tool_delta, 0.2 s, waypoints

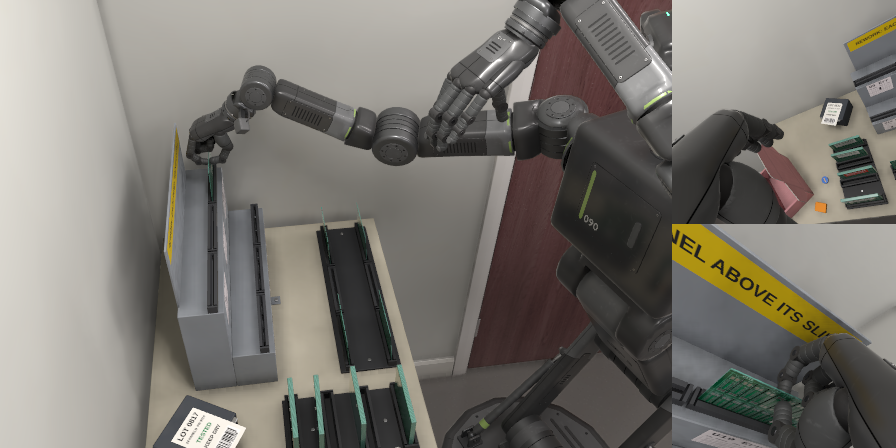R -279 855 1149, -9 100 2, -100 -9 3, 0, tips 18 38 107, 22 51 108, 7 45 63, -10 43 56, -22 42 51. L 187 508 776, 0 100 0, 91 0 42, 96, tips 15 12 123, 21 -106 124, 4 -106 125, -13 -107 122, -28 -104 102. Base. Camera 1960, 0 67 74, 100 0 0

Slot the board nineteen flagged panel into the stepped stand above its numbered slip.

R500500500t501497500i501503500m500500500r500499500l501498502 L500500500 B500500500
